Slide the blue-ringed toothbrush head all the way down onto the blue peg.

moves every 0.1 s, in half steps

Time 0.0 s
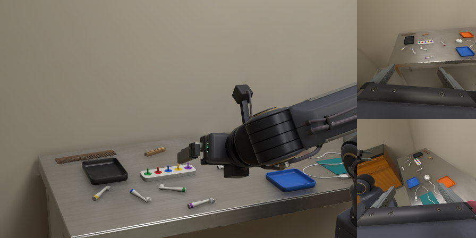C517 R639577614412545489494514599110e728524558 L516595493465548580594516531110e609543461

L500500502500500500460
L493500514498498498460
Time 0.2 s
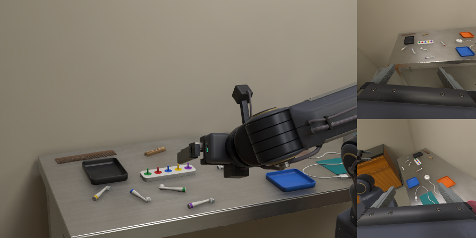C517 R639577614412545489494514599110e728524558 L515595494465548580594516531110e609543461

L484502531498496496460
L471506555494492492500
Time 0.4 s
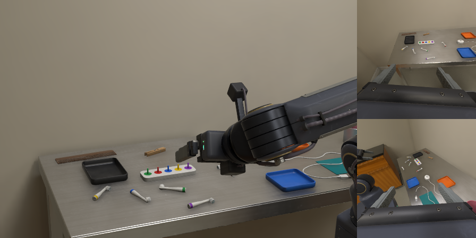C517 R639577614412545489494513599110e728524558 L513595497465550579593514533098e608542463

R502500502 L460514576489488487460
L454520586487484483460
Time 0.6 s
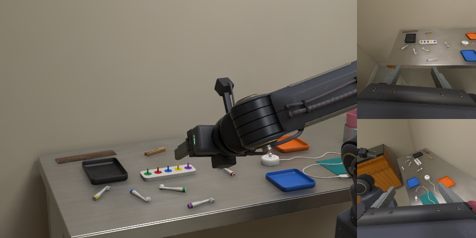C517 R639577614412545489494513599110e728524558 L509597506464556575592511537069e604538467

L452524588487482481460
L452528584487480483500
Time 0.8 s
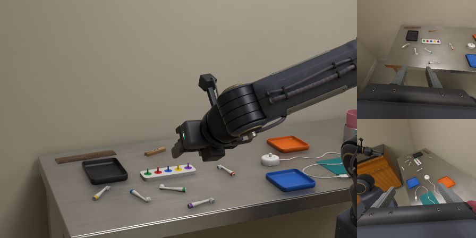C517 R639577614412545489494513599110e728524558 L504600515463561570590507542040e598533474

L454532584487480485500
L456536582487480485500
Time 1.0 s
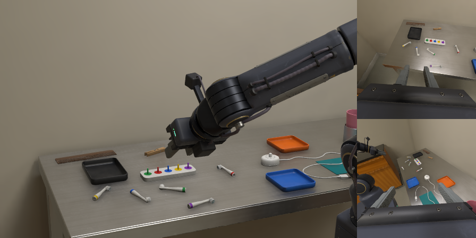C517 R639577615412545489494513599110e728524558 L499603523462567564588504548036e592529481

L456540580487480485500e436476579
L456542580489480485500
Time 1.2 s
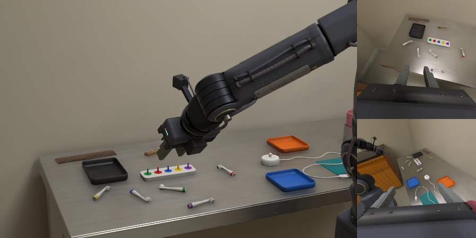C517 R639577615412545489494513599110e728524558 L494608532461572558584502554036e586526490

L456544578489482487500
L458544576490486492500e432486663
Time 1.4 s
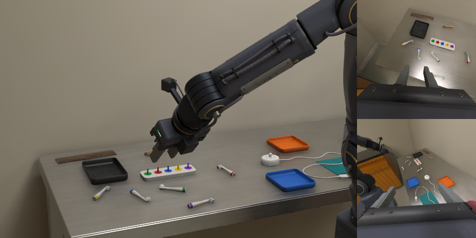C517 R639577615412545489494513599110e728524558 L490612540461576553581500559036e579524501

L460544574494492496500e436502669
L463550570e437520643
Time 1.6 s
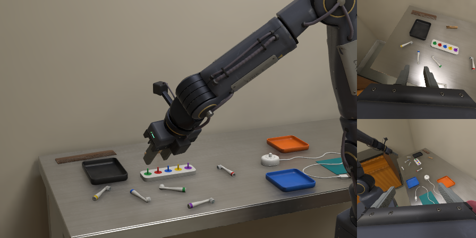C517 R639577615412545489494514599110e728524557 L486617548462577551579500561036e572524520

L461554570e441532607
L463560568e444540585
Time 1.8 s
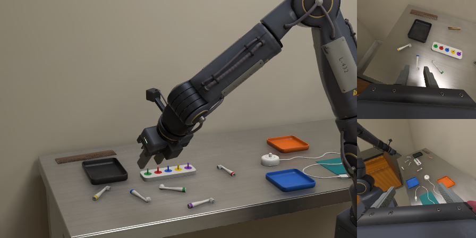C517 R639577615412545489494514599110e728524558 L482623555462577551579500561036e566527532

L465568564e444546575
L469564555
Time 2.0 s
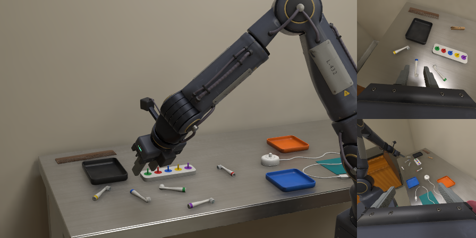C517 R639577615412545489494514599110e728524558 L478631561462577551579500561036e560532540

L478552537
L489532520
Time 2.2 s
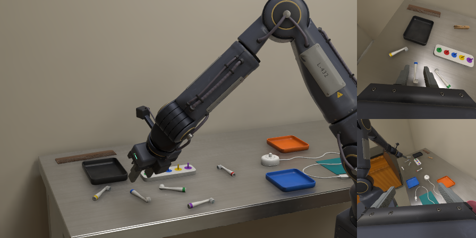C517 R638577615412545489494514599110e728524558 L476636565462577551579500561036e555536545

L498514506
hold
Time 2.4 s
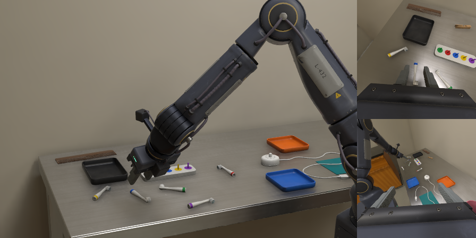C517 R639577615412545489494514599110e728524558 L476637565461577551579500561036e554538546

hold
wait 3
L502496498
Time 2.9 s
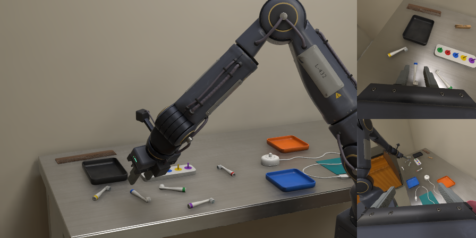C517 R639577615412545489494514599110e728524558 L476637565461577551579500561036e554538546

L502494498
hold
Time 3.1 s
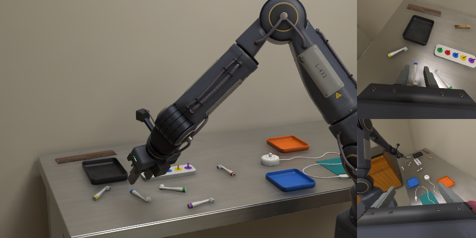C517 R639577615412545489494514599110e728524558 L476637565461577551579500561036e554537545

hold
L502498498
L502500498
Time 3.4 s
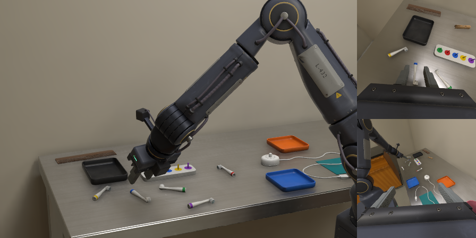C517 R639577615412545489494514599110e728524558 L476637565461577551579500561036e554537545

L500510500
L496526504
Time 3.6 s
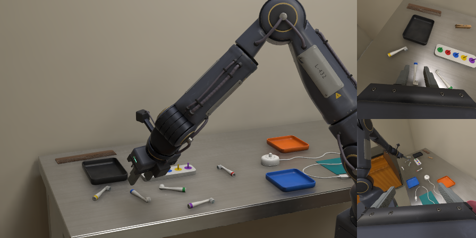C517 R639577615412545489494514599110e728524558 L476638565461577551579500561036e554538546

L492538508
L492542510
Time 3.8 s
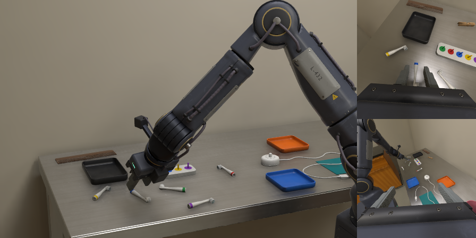C517 R639577615412545489494514599110e728524558 L475642566461577551579500561036e551540547

L494534508
L496522504
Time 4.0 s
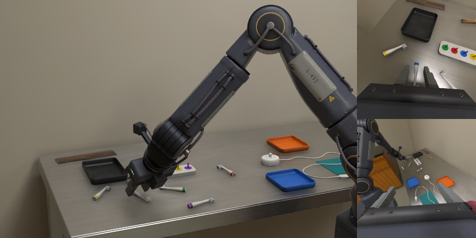C517 R639577615412545489494514599110e728524558 L474646567461577551579500561036e549543549

L498510504
L500506502
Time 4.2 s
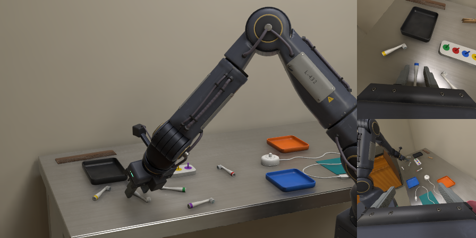C517 R639577615412545489494514599110e728524558 L474647568461577551579500561036e548544549

hold
hold
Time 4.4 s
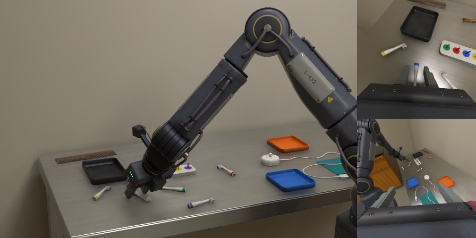C517 R639577615412545489494514599110e728524558 L474648568461577551579500561036e548545550

L502498498500500502464
hold
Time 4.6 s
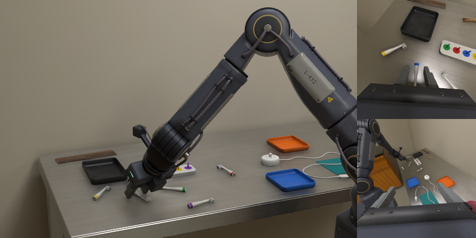C517 R639577615412545489494514599110e728524558 L474648568461577551579501561036e548544550

hold
hold
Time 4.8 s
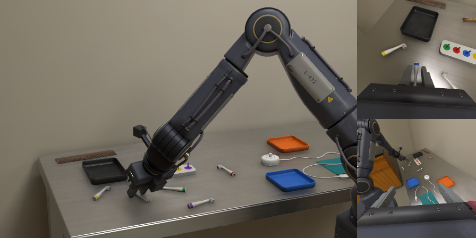C517 R639577615412545489494514599110e728524558 L474648568461577551579501561016e548544549

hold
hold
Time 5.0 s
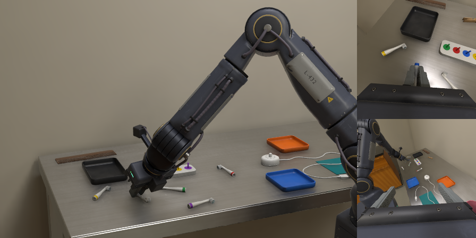C517 R639577615412545489494514599110e728524558 L474648568461577551579501561010e548544549

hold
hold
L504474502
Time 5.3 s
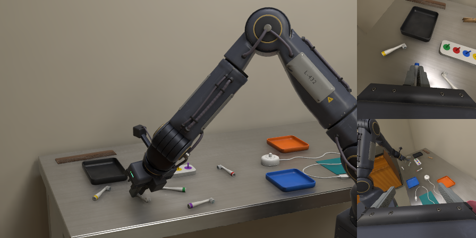C517 R639577615412545489494514599110e728524558 L474648568461577551579500561010e548544549

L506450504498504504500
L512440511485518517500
